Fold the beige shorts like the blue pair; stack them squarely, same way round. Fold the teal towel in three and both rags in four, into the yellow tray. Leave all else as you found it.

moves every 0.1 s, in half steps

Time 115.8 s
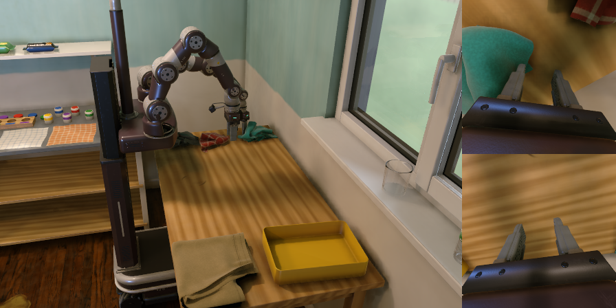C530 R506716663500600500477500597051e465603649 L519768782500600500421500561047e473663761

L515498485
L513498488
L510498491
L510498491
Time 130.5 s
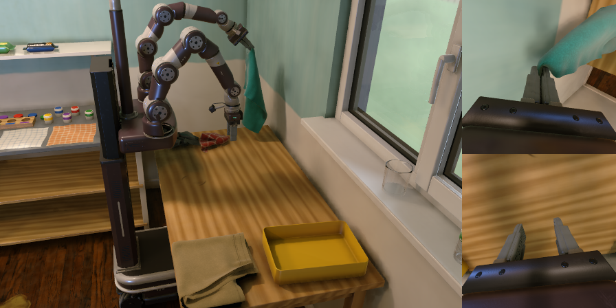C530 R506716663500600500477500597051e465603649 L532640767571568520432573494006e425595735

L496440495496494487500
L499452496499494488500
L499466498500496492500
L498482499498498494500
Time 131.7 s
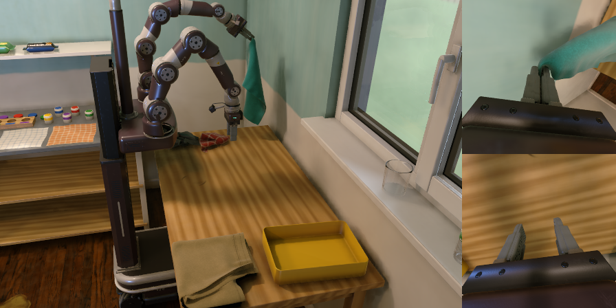C530 R506716663500600500477500597051e465603649 L531630767576561522439579489006e421594734

hold
hold
hold
hold
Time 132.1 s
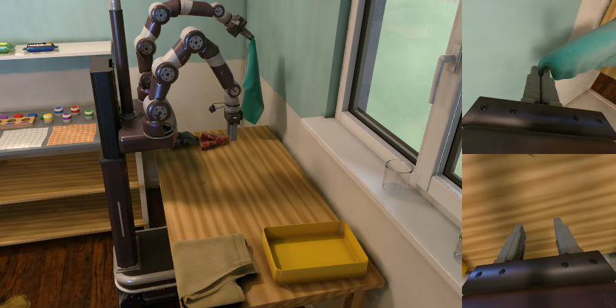C530 R506716663500600500477500597051e465603649 L531630767576561522439579489006e421594734

hold
hold
hold
hold
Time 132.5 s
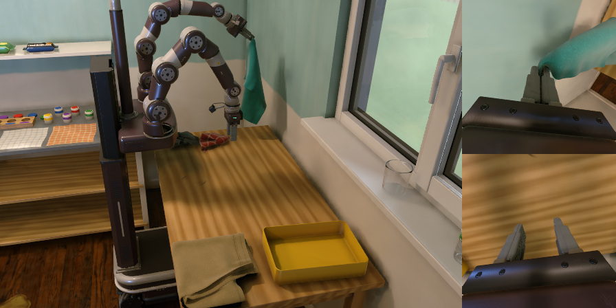C530 R506716663500600500477500597051e465603649 L531630767576561522439579489006e421594734

hold
hold
hold
hold
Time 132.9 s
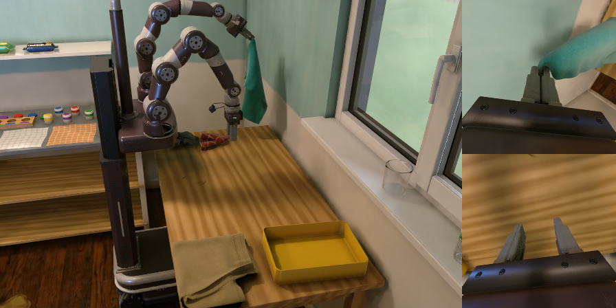C530 R506716663500600500477500597051e465603649 L531630767576561522439579489006e421594734

hold
hold
hold
hold
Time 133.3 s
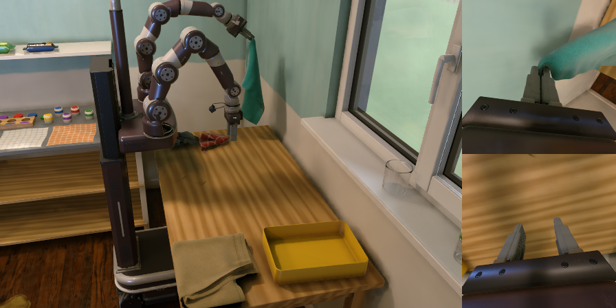C530 R506716663500600500477500597051e465603649 L531630767576561522439579489006e421594734

hold
hold
hold
hold
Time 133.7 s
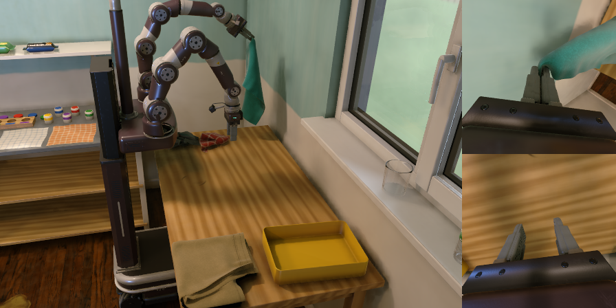C530 R506716663500600500477500597051e465603649 L531630767576561522439579489006e421594734

hold
hold
B498496500
B493488499
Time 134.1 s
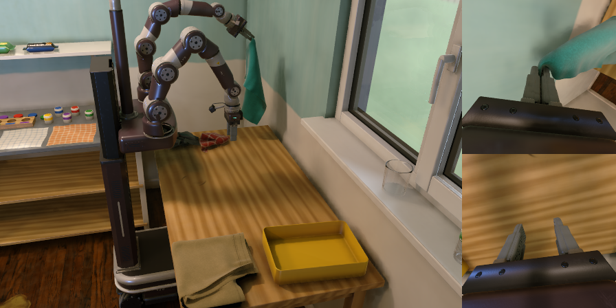C530 R506716662500600500477500597051e465603649 L531630767576562522439579489006e421594733

B486478499
L494492487 B480467499
B475458498
B471452497
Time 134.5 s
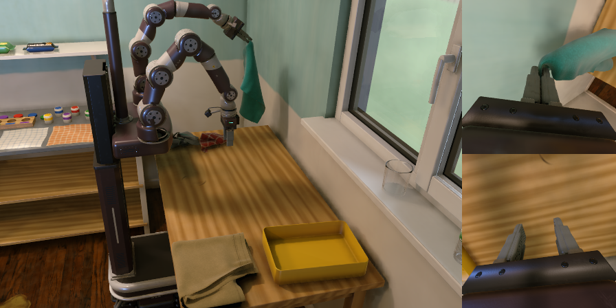C530 R502716650500600500477500597051e459603634 L528629754576561522439579489006e416594718

B468448497
B467446498
B468446498
B470450497
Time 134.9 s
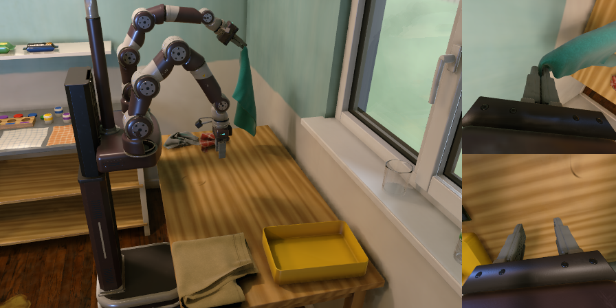C530 R492716620500600500478500598051e451603608 L519629724576561521439579490006e409594692

B472454497
B477462498
B482471499
B488481499
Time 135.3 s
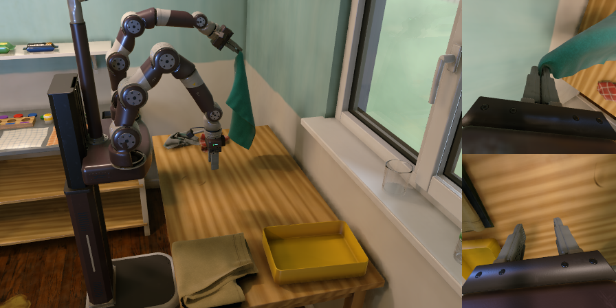C530 R486716600500600501479499598051e445603588 L513629703576561521439579491006e403594673

B495492499
hold
hold
B500500500
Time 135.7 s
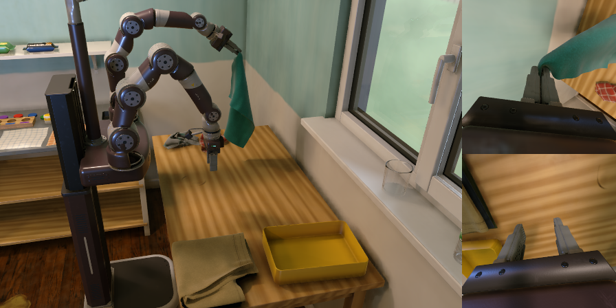C530 R485716598500600500479500598051e444603586 L513629702576561521439579490006e402594671

hold
hold
hold
hold
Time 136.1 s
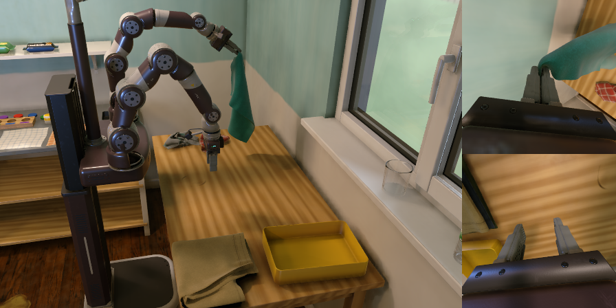C530 R485716598500600500479500598051e444603586 L513629701576561521439579491006e402594671

hold
hold
hold
hold
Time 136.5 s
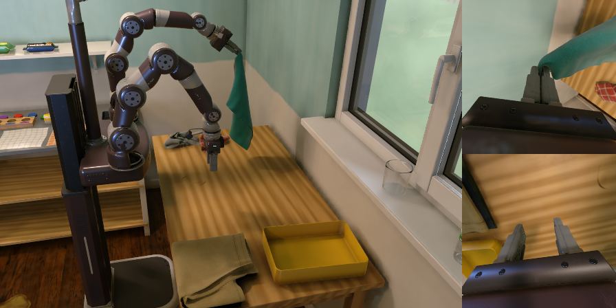C530 R485716598500600500479500598051e444603586 L513629701576561521439579490006e402594671

hold
hold
hold
hold
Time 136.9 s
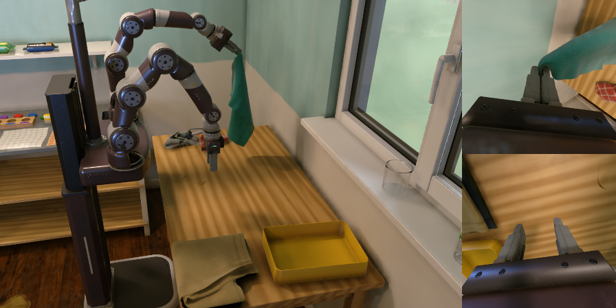C530 R485716598500600500479500598051e444603586 L513629701576561521439579490006e402594671

hold
hold
hold
hold
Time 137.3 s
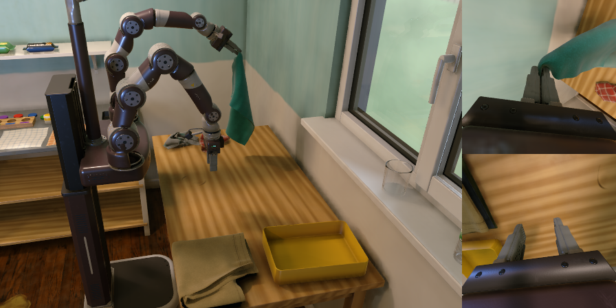C530 R485716598500600500479500598051e444603586 L513629701576561521439579490006e402594671

hold
hold
hold
hold
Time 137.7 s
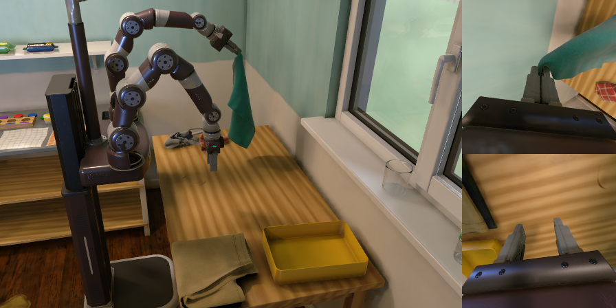C530 R485716598500600500479500598051e444603586 L513629701576561521439579490006e402594671

hold
hold
hold
hold
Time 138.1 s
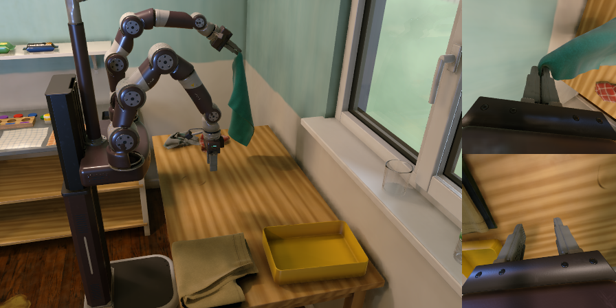C530 R485716598500600500479500598051e444603586 L513629701576561521439579490006e402594671

hold
hold
hold
hold
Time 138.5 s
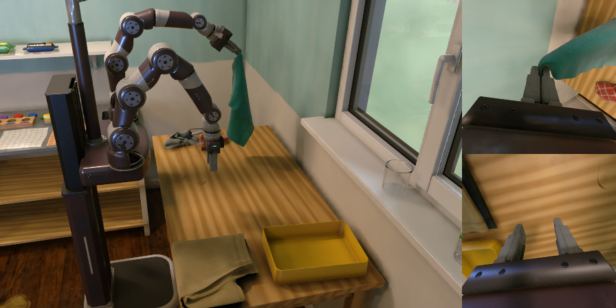C530 R485716598500600500479500598051e444603586 L513629701576561521439579490006e402594671

hold
hold
hold
hold
